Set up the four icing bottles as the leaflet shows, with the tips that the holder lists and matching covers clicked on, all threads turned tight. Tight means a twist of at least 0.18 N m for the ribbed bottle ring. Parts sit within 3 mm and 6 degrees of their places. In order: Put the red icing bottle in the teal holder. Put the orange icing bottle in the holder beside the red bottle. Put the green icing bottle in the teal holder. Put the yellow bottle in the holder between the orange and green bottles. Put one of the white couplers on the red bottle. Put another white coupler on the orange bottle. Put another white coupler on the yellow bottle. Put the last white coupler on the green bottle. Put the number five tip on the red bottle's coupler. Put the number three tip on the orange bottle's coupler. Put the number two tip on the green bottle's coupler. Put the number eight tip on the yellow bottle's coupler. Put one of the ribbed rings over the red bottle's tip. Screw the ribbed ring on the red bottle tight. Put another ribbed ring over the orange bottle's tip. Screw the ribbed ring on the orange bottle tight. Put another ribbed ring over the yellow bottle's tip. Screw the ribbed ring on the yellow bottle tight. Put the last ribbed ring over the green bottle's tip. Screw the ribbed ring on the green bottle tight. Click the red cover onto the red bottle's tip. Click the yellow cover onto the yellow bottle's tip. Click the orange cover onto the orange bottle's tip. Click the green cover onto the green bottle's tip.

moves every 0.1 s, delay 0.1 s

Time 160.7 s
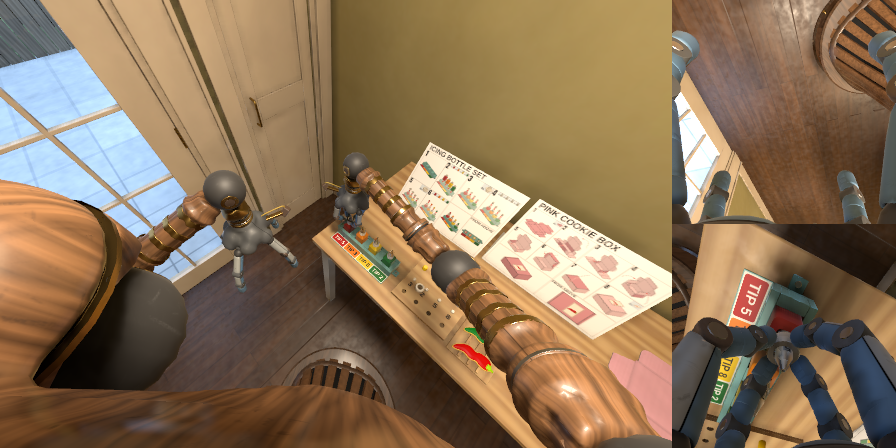C556 R517709394499600499595501531027t500476679i523499678m500523679r476500679e574643306 L445670333500600499596500472195t500610679i610500679m500390679r390500679e365638280

R500500498501545500500m497487493r515498492
R501500499501526499500
R501500499500508499500
hold
hold
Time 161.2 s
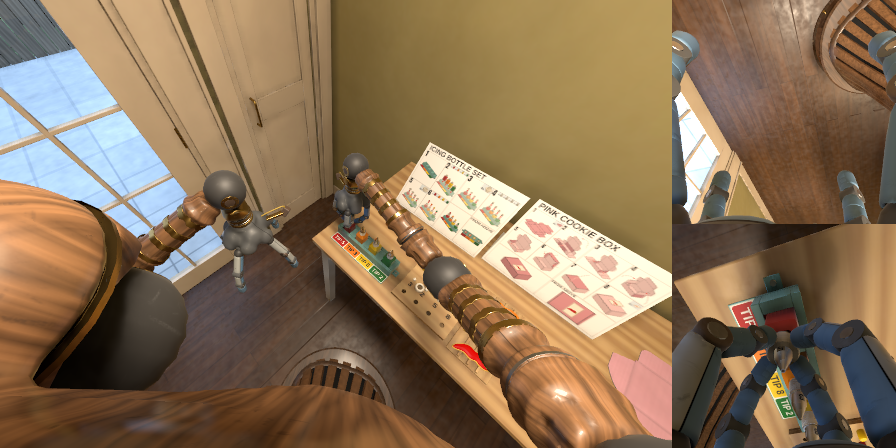C556 R517709394500600500595500469027t500476679i523499678m499523679r476500679e570646304 L445670333500600499596500472195t500610679i610500679m500390679r390500679e365638280

R501500498501499500500t500506497i492501496m499491496r511499495
Rt500502499i498500499m500497499r503500499
Rt500499500i501500500m500501500r499500500
Rt500499500i501500500m500502500r499500500
R500500499500500500500t500498500i502500500m500502500r498500500
R500500499500497500500t500498500i502500500m500503500r498500500
